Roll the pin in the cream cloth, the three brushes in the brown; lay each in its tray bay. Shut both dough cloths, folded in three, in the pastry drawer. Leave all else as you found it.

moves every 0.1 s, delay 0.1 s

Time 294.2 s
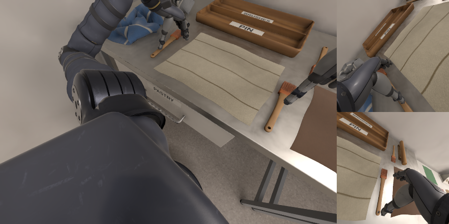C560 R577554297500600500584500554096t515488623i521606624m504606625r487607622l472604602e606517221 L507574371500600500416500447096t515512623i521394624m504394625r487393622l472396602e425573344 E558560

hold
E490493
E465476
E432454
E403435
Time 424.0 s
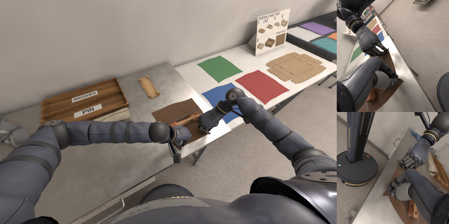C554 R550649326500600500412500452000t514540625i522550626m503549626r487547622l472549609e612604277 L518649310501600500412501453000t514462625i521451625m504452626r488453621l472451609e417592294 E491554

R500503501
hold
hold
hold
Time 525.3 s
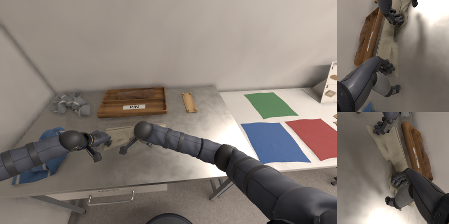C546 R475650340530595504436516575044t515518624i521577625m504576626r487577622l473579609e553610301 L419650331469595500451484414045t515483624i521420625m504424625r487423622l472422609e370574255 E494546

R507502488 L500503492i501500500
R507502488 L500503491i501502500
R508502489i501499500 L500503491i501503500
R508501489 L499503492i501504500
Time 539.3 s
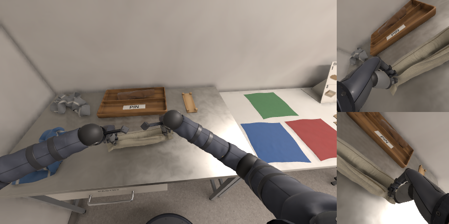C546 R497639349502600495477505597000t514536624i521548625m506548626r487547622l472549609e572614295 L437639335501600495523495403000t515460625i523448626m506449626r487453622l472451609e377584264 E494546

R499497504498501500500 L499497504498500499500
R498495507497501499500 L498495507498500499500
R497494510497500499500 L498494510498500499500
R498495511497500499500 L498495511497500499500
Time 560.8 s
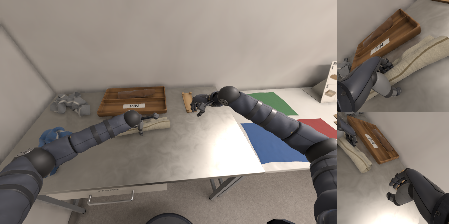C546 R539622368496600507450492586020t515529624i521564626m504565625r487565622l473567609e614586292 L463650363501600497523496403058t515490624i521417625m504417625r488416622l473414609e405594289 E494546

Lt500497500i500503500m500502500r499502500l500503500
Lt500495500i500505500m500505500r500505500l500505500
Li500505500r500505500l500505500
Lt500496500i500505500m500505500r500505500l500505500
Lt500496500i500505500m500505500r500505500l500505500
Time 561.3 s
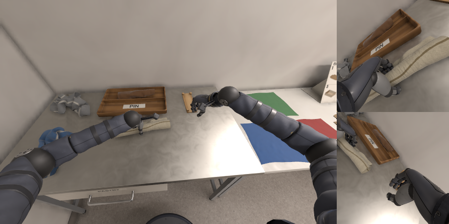C546 R539622368496600507450492586020t515529624i521564626m504565625r487565622l473567609e614586292 L463650363501600497523496403050t515486624i521421625m504421625r488421622l473419609e405594289 E494546

Lt500496500i500505500m500505500r500505500l500505500
Lt500496500i500505500m500505500r500505500l500505500
Lt500496500i500505500m500505500r500505500l500505500
Lt500495500i500505500r500505500l500505500
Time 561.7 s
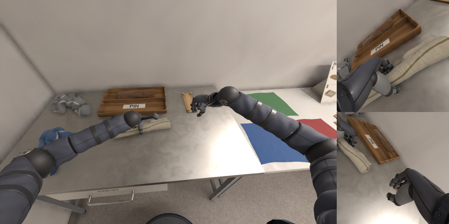C546 R539622368496600507450492586020t515529624i521564626m504565625r487565622l473567609e614586292 L463650363501600497523496403043t515483625i521426626m504425625r488426622l473426609e405594289 E494546

Li500506500m500505500r500505500l500505500
Lt500499500i500506500m500505500r500506500l500505500
Li500507500m500505500r500506500l500505500
Li500508500m500505500r500506500l500505500
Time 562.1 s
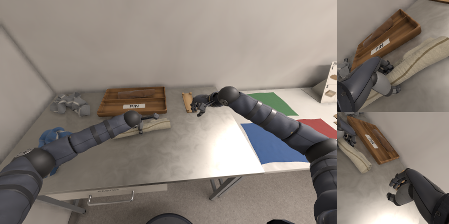C546 R539622368496600507450492586020t515529624i521564626m504565625r487565622l473567609e614586292 L463650363501600497522496403041t515485625i521429626m504429626r488431622l472432609e405594289 E494546

Li500508499m500506500r500506499l500505500
Li500504499m500506500r500507499l500505500
Lm500506500r500507499l500505500
Lt499495499m500506499l500505500
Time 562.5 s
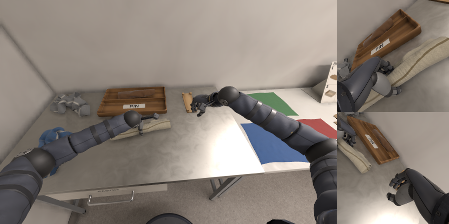C546 R539622368496600507450492586020t515529624i521564626m504565625r487565622l473567609e614586292 L463650363501600497523496403040t516489625i521433626m504434626r487436622l472438609e405594289 E494546

Lm500507499r500506499l501506500
Lt499491499i500503499m500502499r500504499l501499500
Lt500478498i500509498m501504498
Lt501467494i500514496m501507497
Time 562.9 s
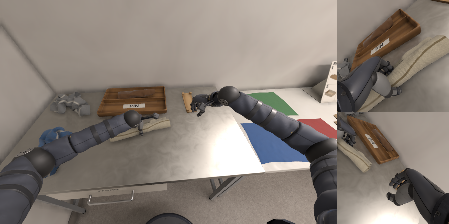C546 R539622368496600507450492586020t515529624i521564626m504565625r487565622l473567609e614586292 L463650363501600497522496403039t516490624i521434625m504436626r487439622l472441610e405594289 E494546

Lt502463491i499517494m501509496r501505498
Lt501463491l500501500
Li499518494m500510496
hold
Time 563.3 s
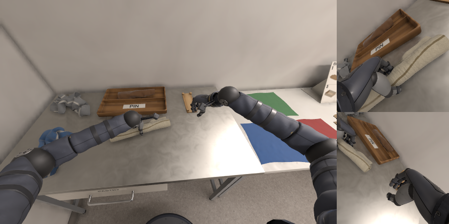C546 R539622368496600507450492586020t515529624i521564626m504565625r487565622l473567609e614586292 L463650363501600496522496403037t517487625i520434625m504436625r487438622l473440609e405594289 E494546

Lm500511497r501505498l500501500
Li500519494
Lt501463490
L500497500m501511496l500501500
L500493500
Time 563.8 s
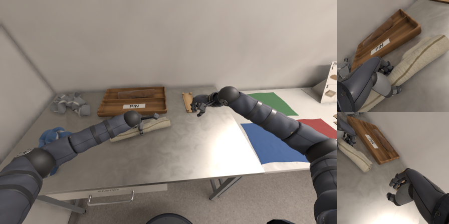C546 R539622368496600507450492586020t515529624i521564626m504565625r487565622l473567609e614586292 L463650363501600496523496403037t517487625i521434626m504436626r488438622l473441610e405594289 E494546

L499486501i499520494m501512496r500505498e497492503
L499480501500501501500l500502499e496489504
L499477501500502501500t500463490e496489504
L499477501499502500500i498521493m500513495e495490503
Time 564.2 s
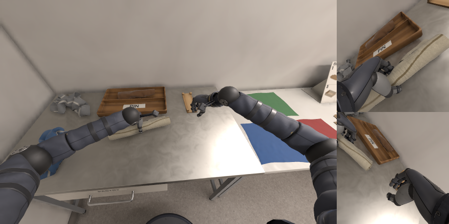C546 R539622368496600507450492586020t515529624i521564626m504565625r487565622l473567609e614586292 L463644363500600496521496402036t518486625i522433626m504436626r487438622l472441609e404592290 E494546

L496479502498502499500t500462490l500502500e495490503
L495480503498502499500e495489502
L494480504498503500500e495489502
L493480505498503500500i500522493e496489503
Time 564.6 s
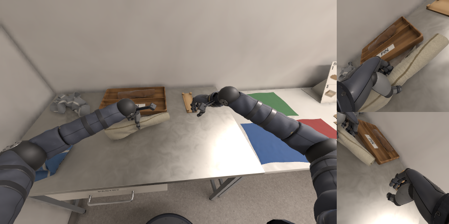C546 R539622368496600507450492586020t515529624i521564626m504565625r487565622l473567609e614586292 L461636364501600494518494402036t518486625i520433626m503437626r487438622l472442609e402587291 E494546

L492482506498503500500e496489503
L491481508498503499500
L491485507498502499500l501502500
L492489505499501500500
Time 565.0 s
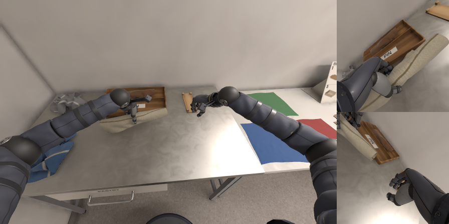C546 R539622368496600507450492586020t515529624i521564626m504565625r487565622l473567609e614586292 L457628367501600491514491401036t518486625i520433626m503437626r487438622l472442609e400583292 E494546

L496493502499501500500
L499496501
hold
hold
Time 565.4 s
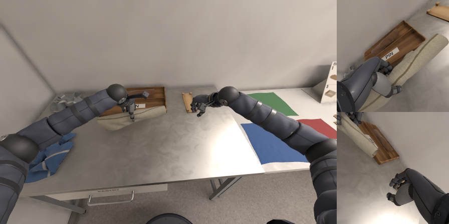C546 R539622368496600507450492586020t515529624i521564626m504565625r487565622l473567609e614586292 L456626368501599489513489401036t518486625i520433626m503437626r487439622l472442610e399581292 E494546

hold
hold
hold
hold
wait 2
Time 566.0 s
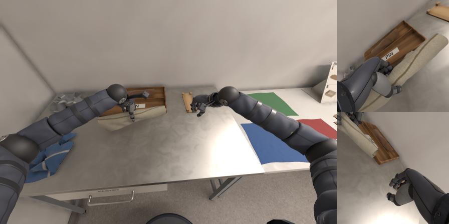C546 R539622368496600507450492586020t515529624i521564626m504565625r487565622l473567609e614586292 L456626368501599489513489401036t518486625i520433626m503437626r487439621l472442610e399581292 E494546

hold
R499502498503498502500
R497504495506497504500
R495507492508495507500
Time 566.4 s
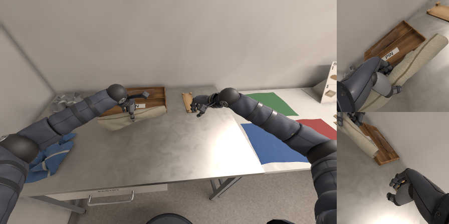C546 R538623367494599510449488585020t515529624i521564626m504565625r487565622l473567609e615586291 L456626368501599489513489401036t518486625i520433626m503437626r487439621l472442610e400581292 E494546

R494508491510493509500
R493509491511493510500
R493509491511493510500
R493510490511493510500
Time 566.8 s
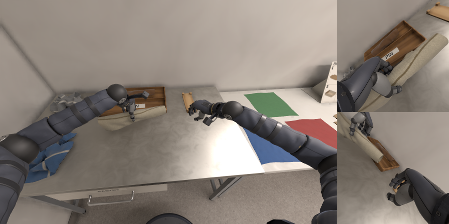C546 R534626364479595523444469576020t515529624i521564626m504565625r487565622l473567609e619589283 L456626368501599489513489401036t518486625i520434626m503437626r487439621l472442610e399581292 E494546

R493510490511493510500
R493510491511493510500
R493510492511493510500
R492510491511493510500
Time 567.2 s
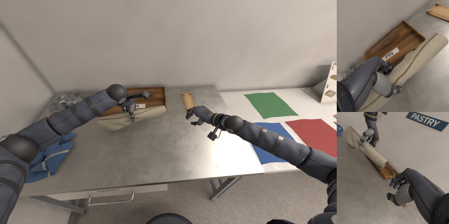C546 R531630361462586535442448563020t515529624i521564626m504565625r487565622l473567609e622592276 L456626368501599489513489401036t518486625i520434626m503437626r487439621l472442610e399581292 E494546

R492510491511493510500
R493510491511493510500
R493509492511493510500
R494508494509494508500
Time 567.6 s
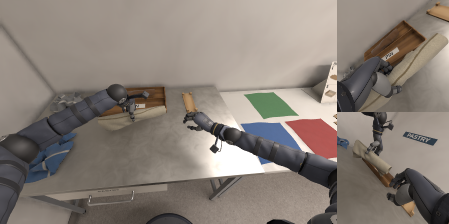C546 R527634357446572544446430547020t515529624i521564626m504565625r487565622l473567609e622592275 L456626368501599490513489401036t518486625i520434626m503437626r487439621l472442610e399581292 E494546

R495506495506496506500
R498502497503498503500
hold
hold
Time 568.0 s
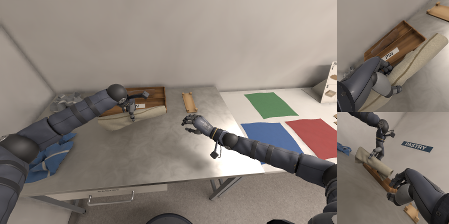C546 R525636356439564546449423538020t515529624i521564626m504565625r487565622l473567609e621593276 L456626368501599489513489401036t518486625i520434626m503437626r487439621l472442610e400581292 E494546

hold
L501498494500501500500
L502496488
L504495481500502500500
L505494475500504500500
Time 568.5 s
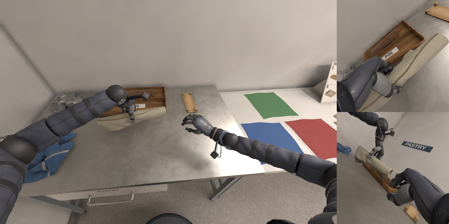C546 R525636356439564546449423539020t515529624i521564626m504565625r487565622l473567609e621593276 L456626365501599490512489401036t518486625i520434626m503437626r487439621l472442610e398581291 E494546

L505495473500504500500
L506495473500504500500
L506496474500504500500
L505497474499503500500e491498493
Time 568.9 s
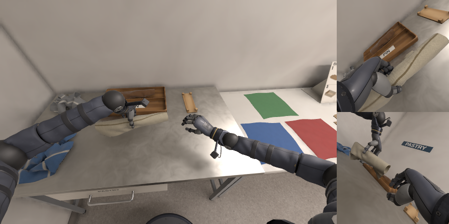C546 R525636356439564546449423539020t515529624i521564626m504565625r487565622l473567609e621593276 L459624354501600490506490401036t518486625i520433626m503437626r487439621l472442610e394582287 E494546

L506498472499503500500e492498493
L506499471500503500500e493500492
L507500468e493502492
L507500467499502500500
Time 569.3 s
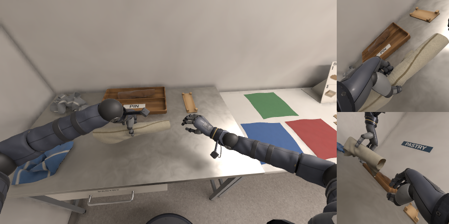C546 R525636356439564546449423539020t515529624i521564626m504565625r487565622l473567609e621593276 L461623342500600490501490400036t518486625i520433626m503437626r487439621l472442610e390582283 E494546

L507500468499502500500
L506501471499502500500
L504501478500502500500
L503502487500502500500
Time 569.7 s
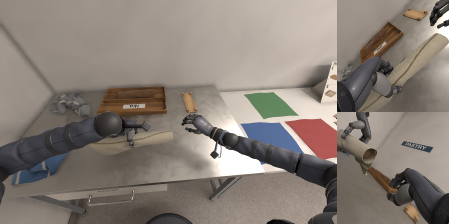C546 R525636356439564546449423539020t515529624i521564626m504565625r487565622l473567609e621593276 L464624328500599490499490401036t518486625i520433626m503437626r487439621l472443610e388583280 E494546

L501509497
L500516507
L499521514
L499524518
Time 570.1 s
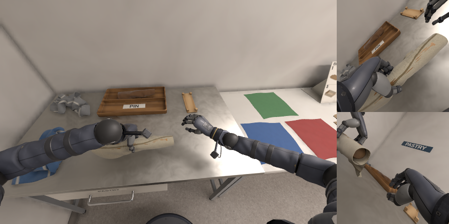C546 R525636356439564546449423539020t515529624i521564626m504565625r487565622l473567609e621593276 L465628326499599490497490401036t518486625i520433626m503437626r487439621l472443610e388585279 E494546

L498522519
L498518519501500500500e505503503
L498515521e505502504
L498513521501500500500e506503504
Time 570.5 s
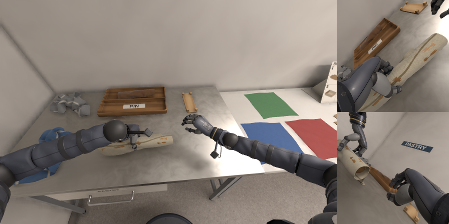C546 R525636356439564546449423539020t515529624i521564626m504565625r487565622l473567609e621593276 L464638334499599490497490401036t518486625i520433626m503437626r487439621l472443610e390588279 E494546

L499510518501500500500e505502504
L499506513
L499502507
hold
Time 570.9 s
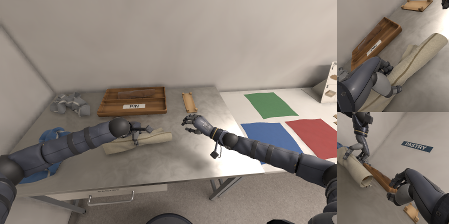C546 R525636356439564546449423539020t515529624i521564626m504565625r487565622l473567609e621593276 L463643343499600491497491400036t518486625i520433626m503437626r487439621l472443610e392590281 E494546

hold
hold
hold
L500494500498500500500
L500488500495500499500
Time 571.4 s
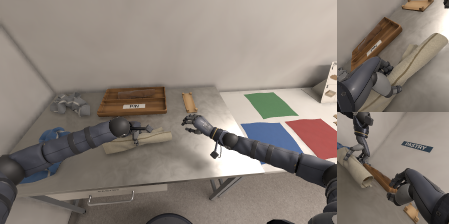C546 R525636356439564546449423539020t515529624i521564626m504565625r487565622l473567609e621593276 L463643343499600491497491400036t518486625i520433626m503437626r487439621l472443610e392590281 E494546

L501482499492500499500
L501479499490500499500
L501479498489500499500
L500481497489500499500
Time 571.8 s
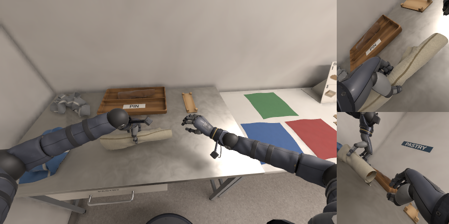C546 R525636356439564546449423539020t515529624i521564626m504565625r487565622l473567609e621593276 L463637342501598480497480402036t518486625i520433626m503437626r487439621l472443610e393586284 E494546

L500485496488500499500
L500488496488500499500
L501490496489500499500
L501492495489500499500
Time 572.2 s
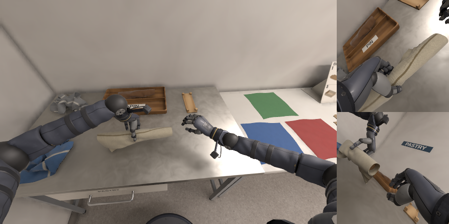C546 R525636356439564546449423539020t515529624i521564626m504565625r487565622l473567609e621593276 L463630340502593463497463407036t518486625i520433626m503437626r487439621l472443610e395583288 E494546

L501493494488500499500
L501493493488500499500
L501494492489500499500
L500494491489500499500
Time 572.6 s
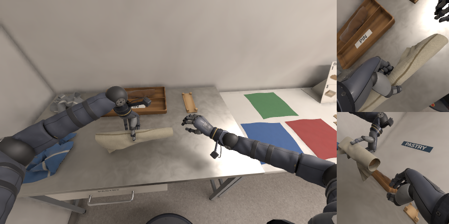C546 R525636356439564546449423539020t515529624i521564626m504565625r487565622l473567609e621593276 L464627337504585447496448415036t518486625i520433626m503437626r487439621l472443610e398581291 E494546

L500495490489500499500
L501495489489500499500
L501496488489500499500e503497504
L501497488489500499500
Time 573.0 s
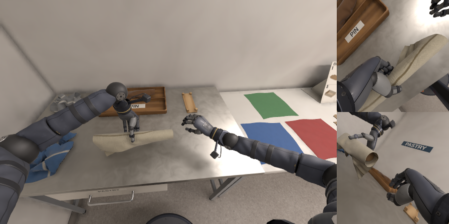C546 R525636356439564546449423539020t515529624i521564626m504565625r487565622l473567609e621593276 L464625332505575434495434425036t518486625i520433626m503437626r487439621l472443610e400581292 E494546

L501498487488500499500
L501499487489500499500
L501500489491500499500
L501499491493501500500e501497502
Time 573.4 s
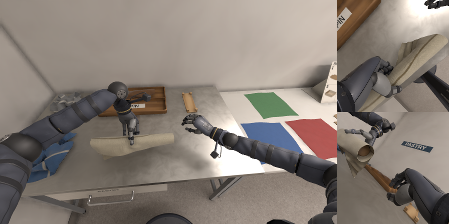C546 R525636356439564546449423539020t515529624i521564626m504565625r487565622l473567609e621593276 L465623326507563422494422437036t518486625i520433626m503437626r487439621l472443610e401581293 E494546

Le500495502
L500499499499500500500
hold
hold
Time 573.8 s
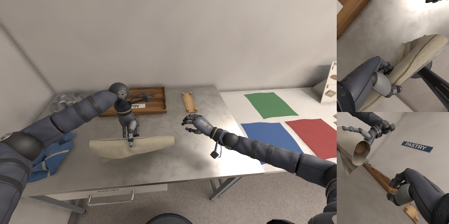C546 R525636356439564546449423539020t515529624i521564626m504565625r487565622l473567609e621593276 L465623324506557418493419442036t518486625i520433626m503437626r487439621l472443610e401581294 E494546

hold
hold
hold
hold
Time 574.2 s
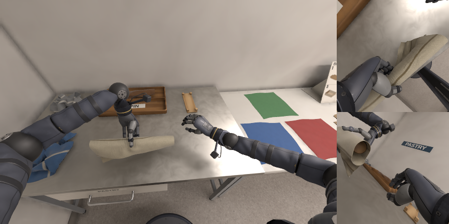C546 R525636356439564546449423539020t515529624i521564626m504565625r487565622l473567609e621593276 L465623324506557418493419442036t518486625i520433626m503437626r487439621l472443610e401581294 E494546

hold
hold
hold
hold
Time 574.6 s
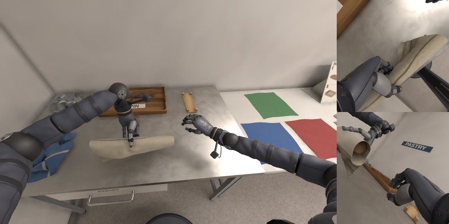C546 R525636356439564546449423539020t515529624i521564626m504565625r487565622l473567609e621593276 L465623324506557418493419442036t518486625i520433626m503437626r487439621l472443610e401581294 E494546

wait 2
L500501503
L500504506
L500506508
L499508510
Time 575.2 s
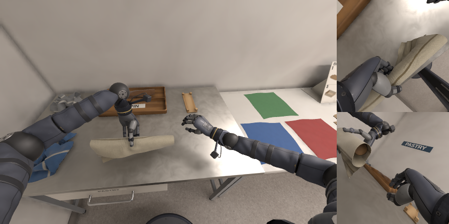C546 R525636356439564546449423539020t515529624i521564626m504565625r487565622l473567609e621593276 L465624325506557418493419442036t518486625i520433626m503437626r487439621l472443610e402581294 E494546

L499509511501500500500
L499509511502500500500
L499509511503500500500
L499509511505500500500
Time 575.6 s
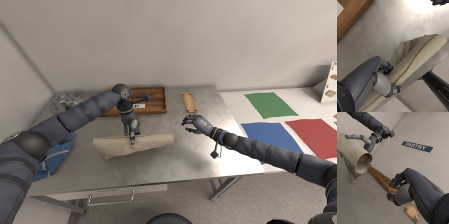C546 R525636356439564546449423539020t515529624i521564626m504565625r487565622l473567609e621593276 L464628330506558419493419441036t518486625i520433626m503437626r487439621l472443610e405582295 E494546

L499510511506500501500
L499510510506500501500
L499509509506500501500
L499508509507500500500
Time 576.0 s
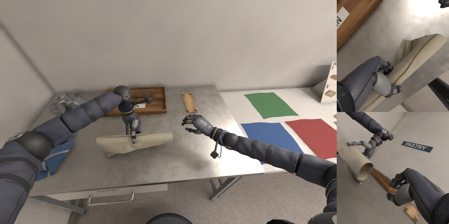C546 R525636356439564546449423539020t515529624i521564626m504565625r487565622l473567609e621593276 L464633335506564424494424435036t518486625i520433626m503437626r487439621l472443610e406583296 E494546

L499507508508500500500
L499507507509500501500
L499507507510499501500
L500506506510499501500
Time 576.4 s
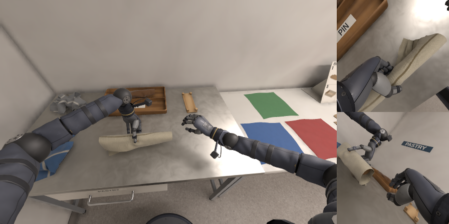C546 R525636356439564546449423539020t515529624i521564626m504565625r487565622l473567609e621593276 L463637339505573432494432427036t518486625i520433626m503437626r487439621l472442610e405584294 E494546

L500505506510500501500
L500505506510500501500
L499505505510500501500
L499505505510500501500e492498495
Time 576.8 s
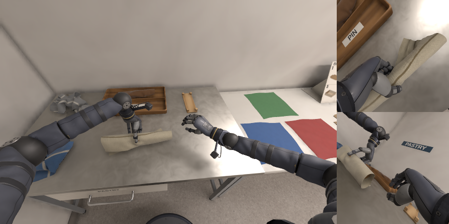C546 R525636356439564546449423539020t515529624i521564626m504565625r487565622l473567609e621593276 L463641342504583444496444417036t518486625i520433626m503437626r487439621l472442610e402585292 E494546

L499504505511500501500e493499495
L500504505511500501500
L500504505510500500500t500462490
L500503505510500500500
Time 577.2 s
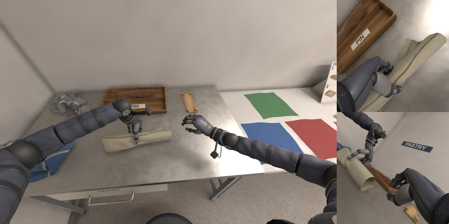C546 R525636356439564546449423539020t515529624i521564626m504565625r487565622l473567609e621593276 L463644345503591458496458409035t518486625i520434626m503437626r487439621l472442610e399585290 E494546

L499503504510500501500
L499503504510500501500
L500503504510500501500
L500504504510500501500
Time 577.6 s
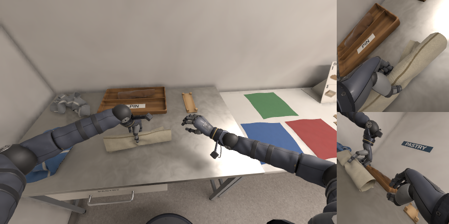C546 R525636356439564546449423539020t515529624i521564626m504565625r487565622l473567609e621593276 L463646348502596472497472404035t518485625i520434626m503437626r487439621l472442610e397587287 E494546

L500505504510500501500
L500506504510500501500
L499506504508500501500i500522493
L500504503505500500500
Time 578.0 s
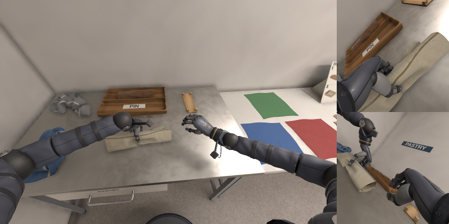C546 R525636356439564546449423539020t515529624i521564626m504565625r487565622l473567609e621593276 L463649350500599487497487401035t518485625i520434626m503437626r487439621l472442610e396590285 E494546

L500501501503500500500
L500500500m501513496
hold
Ll500502499
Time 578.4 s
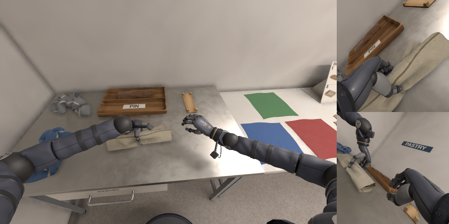C546 R525636356439564546449423539020t515529624i521564626m504565625r487565622l473567609e621593276 L462650351500600492497492400035t518486625i522434627m503438627r487439621l472442610e396591283 E494546

Li498522493m502513495
Lt500461490l500503499
hold
Li500523492
Lt500461489
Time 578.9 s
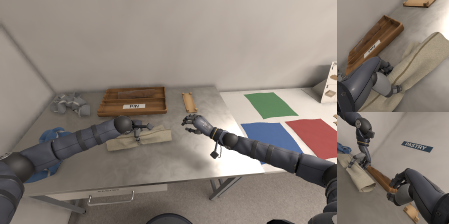C546 R525636356439564546449423539020t515529624i521564626m504565625r487565622l473567609e621593276 L462650351500600492497492400034t518486625i520434627m504438627r487439621l472443609e396591283 E494546

L500500499
hold
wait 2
L500500500t499465492i498519494m500510496r500501499l500500501
Lt498480497i498504498m499497498r500495500l498492501
